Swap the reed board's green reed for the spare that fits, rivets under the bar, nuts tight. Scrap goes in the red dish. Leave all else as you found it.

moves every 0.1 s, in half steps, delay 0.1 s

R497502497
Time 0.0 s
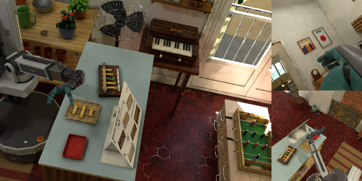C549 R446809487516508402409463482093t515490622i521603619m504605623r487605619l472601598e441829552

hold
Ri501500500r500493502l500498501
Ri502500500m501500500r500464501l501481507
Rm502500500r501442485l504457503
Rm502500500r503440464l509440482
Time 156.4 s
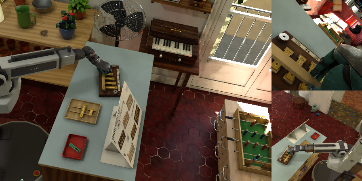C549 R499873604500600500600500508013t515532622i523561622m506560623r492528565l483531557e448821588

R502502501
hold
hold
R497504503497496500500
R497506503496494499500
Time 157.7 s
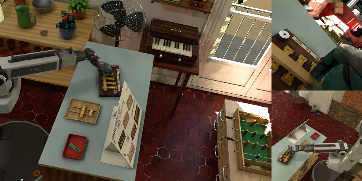C549 R499875604501600499599500512014t515532622i524561623m507560623r492529565l483531557e448823588

R499506502
R499510502
R497516503
R496520502
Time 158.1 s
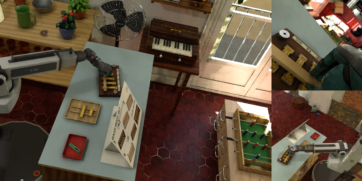C549 R500876604501600499599500512014t515532622i524560622m507560623r492529564l483531557e448824588

R497518503
R499514502
hold
hold
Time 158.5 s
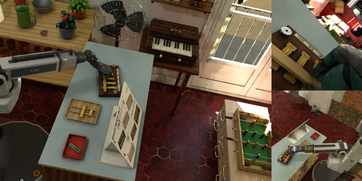C549 R500879604501600499599500512014t515532622i524560622m507560623r492529564l483531557e448826588

hold
Rt500507498i500497499m500496498r500500499
Rt500499500i500499500m500499500r500500501
Ri500501500m500501500r499500500
R497502503r500500499
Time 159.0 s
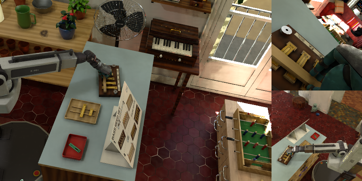C549 R499879604501600499599500512016t515530622i524561623m507561623r492529565l483531557e448826588

Rt500500499i500501500m500501500r500500499
Rt500499500i500501500m500501500
Rt500495500i500505500m500505500r500500501
Rt500493500i500509500m500509500r500500503l500500502
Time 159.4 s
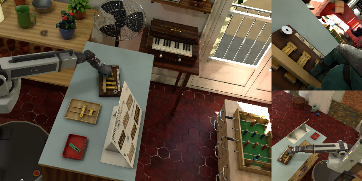C549 R499879604501600499599500512020t515528622i524564623m507563623r492529565l483531557e448826588

Rt500492500i500510500m500510500r500499506l500500509
Rt500495500r499502509l500500506
Rt500498500r499502507l500501509
Rr499502505
